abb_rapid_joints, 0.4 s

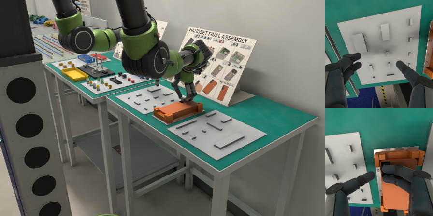R joints -21 12 74 44 -72 102, 506 36 35, 0 9 -100, 0 -100 -9, 14, tips 0 -16 129, 12 15 130, -12 15 130. L joints 8 6 90 39 -110 76, 482 212 79, 0 0 -100, -26 -96 0, 78, tips 0 48 145, 12 -47 147, -12 -47 146. Torso joints 735. Base. Camera -229 -817 527, 54 73 -43, 80 -60 -2
T_ROB_R: MoveAbsJ [-21.5,12.3,73.5,43.9,-71.8,102.2], vmax, fine, tool0;
T_ROB_R: g_MoveTo 14.0;
T_ROB_R: Set_thumb [0.0,-16.1,129.2];
T_ROB_R: Set_index [11.5,15.1,130.0];
T_ROB_R: Set_middle [-11.5,15.0,129.8];
T_ROB_L: MoveAbsJ [8.1,6.4,89.7,39.0,-109.6,75.7], vmax, fine, tool0;
T_ROB_L: g_MoveTo 77.8;
T_ROB_L: Set_thumb [0.0,47.9,145.1];
T_ROB_L: Set_index [11.5,-47.1,146.6];
T_ROB_L: Set_middle [-11.5,-46.8,146.5];
Set_torso [734.6];
Set_base [0.0,0.0,0.0];

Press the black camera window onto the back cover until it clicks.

T_ROB_R: MoveAbsJ [-18.6,9.6,81.6,43.5,-77.7,103.8], vmax, fine, tool0;
T_ROB_R: g_MoveTo 28.4;
T_ROB_R: Set_thumb [0.0,-25.1,129.2];
T_ROB_R: Set_index [11.5,23.2,130.8];
T_ROB_R: Set_middle [-11.5,23.5,130.5];
T_ROB_L: MoveAbsJ [8.1,6.3,89.9,39.1,-109.6,75.7], vmax, fine, tool0;
T_ROB_L: g_MoveTo 77.2;
T_ROB_L: Set_thumb [0.0,47.4,145.2];
T_ROB_L: Set_index [11.5,-47.0,146.6];
T_ROB_L: Set_middle [-11.5,-46.8,147.0];
Set_base [0.1,0.1,0.0];
